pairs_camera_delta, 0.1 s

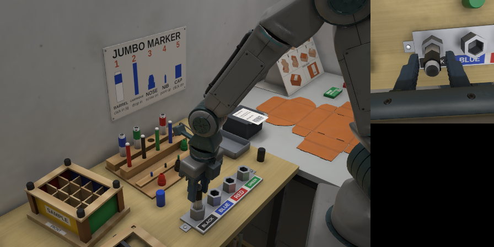R 32 174 855, -8 84 54, 67 -36 65, 36. Camera 652, 0 -87 -49

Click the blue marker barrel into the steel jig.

position x=-3 y=-38 z=-18 rotation rx=+0.0 ry=+0.0 rz=+0.1
